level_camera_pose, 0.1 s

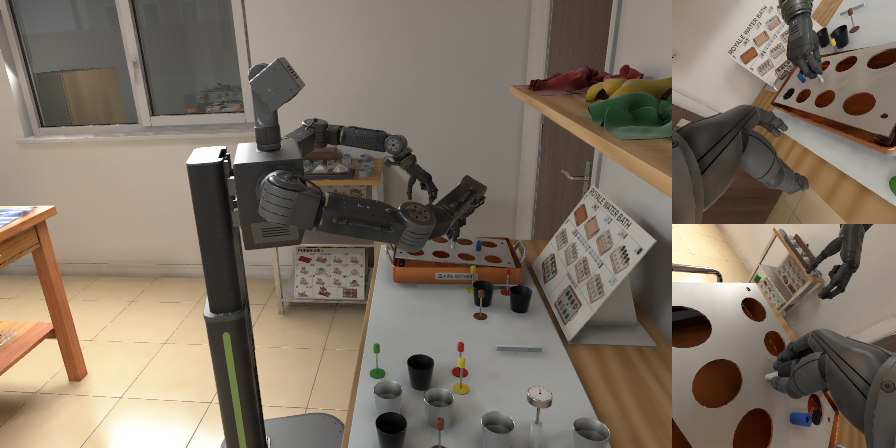R 325 594 1429, 3 100 2, -14 -1 99, 9, tips 13 30 104, 21 49 104, 6 54 105, -8 36 47, -18 35 43. L 258 532 1639, 0 100 0, -83 0 55, 66, tips 13 0 104, 20 -79 106, 5 -79 105, -8 -33 56, -18 -33 50. Base. Camera 709, -2 35 94, 100 6 0
R581649607503600502486499599009t500500500i500500500m500500500r500500500l500500500 L564633660500600500417500555066t500500500i500500500m500500500r500500500l500500500 B500500500

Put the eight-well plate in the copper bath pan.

R581650607507600500484501599000t501511496i499495498m499493497l500499500
